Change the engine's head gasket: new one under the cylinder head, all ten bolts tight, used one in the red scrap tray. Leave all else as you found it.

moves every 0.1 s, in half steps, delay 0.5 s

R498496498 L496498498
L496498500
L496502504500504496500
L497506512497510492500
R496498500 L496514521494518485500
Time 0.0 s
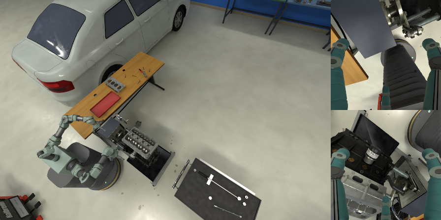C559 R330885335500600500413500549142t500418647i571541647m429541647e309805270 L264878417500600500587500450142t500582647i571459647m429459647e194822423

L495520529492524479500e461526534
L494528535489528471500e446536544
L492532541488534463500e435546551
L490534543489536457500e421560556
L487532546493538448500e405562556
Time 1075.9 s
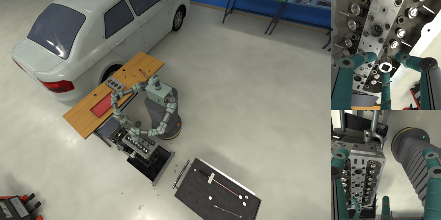C559 R350871430514599505575486564142t500418646i571541647m429541647e322821494 L381883376491599487535491407044t500530646i526485647m475485647e454842391

R589518424 L606484439495540494500
R587516427 L604482439495540494500e575518490
R585518429 L604482439495540494500
R585518429 L604482439495540492500
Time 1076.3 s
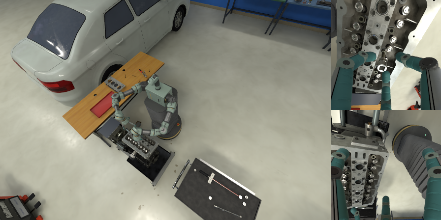C559 R359873421514599506575486564142t500418646i571541647m429541647e329822482 L393877370491599486520488403044t500530646i526485647m474485647e467840386

R581520431 L598484441495536492500
R566520443 L570488460495526494500
R546518459
R519510472
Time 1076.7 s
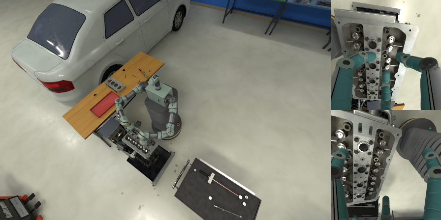C559 R375877408514599506575486564142t500418646i571541647m429541647e341824468 L411874358490598486496485401044t500530646i526485647m474485647e482842383

R499500476
R511494475
R537496474
R559498472
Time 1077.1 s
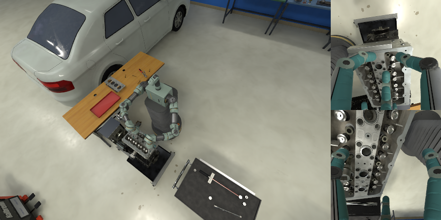C559 R388881396514599506575486564142t500418646i571541647m429541647e355827458 L427873348490598485476483404044t500530646i526485647m474485647e491843383

R559498472
R564498481t500504502
R560500496t500509504
R520500514t500510504
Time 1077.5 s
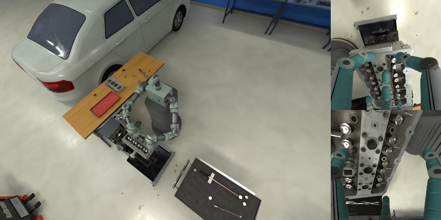C559 R389882391514599506575486564142t500418646i571541647m429541647e359827455 L426872348491598485475483405044t500530646i526485647m474485647e491843383

R472496525t500503501
R443496532t500499500
R439496535 L496496504500500500500
R433496529
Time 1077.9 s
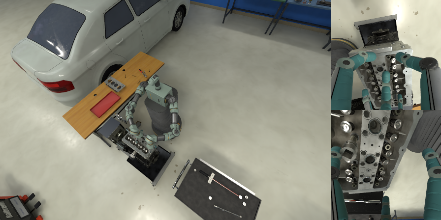C559 R398882385514599506576486564142t500411644i571541647m429541647e370827450 L426872348491598485475483405044t500530646i526485647m474485647e491843383

R427496518t500489496
R460498498t500482494
R506500479t500478492
R553500470t500496498
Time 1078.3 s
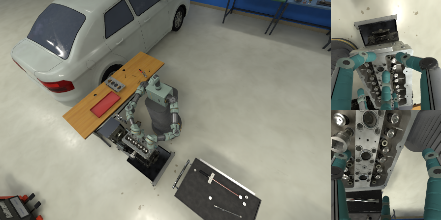C559 R400882388514599505574486565142t500423648i571541647m429541647e367828451 L427872348491598485475483405044t500530646i526485647m474485647e491843383

R565496471t500503501
R565496483
R560500496t500508504
R517500512t500508503
